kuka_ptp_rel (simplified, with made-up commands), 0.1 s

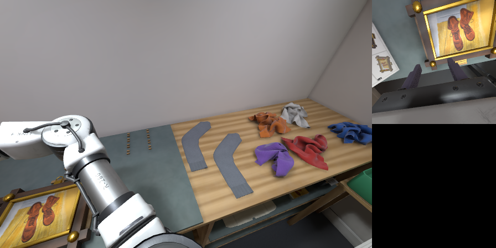R joints -21 103 -85 81 -78 98 103, 506 512 1013, 1 -2 -100, 0 -100 2, 66. Torso joints 623. Base. Camera 251 -25 1425, 74 -23 -64, -30 -96 0

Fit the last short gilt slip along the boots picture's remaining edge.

END
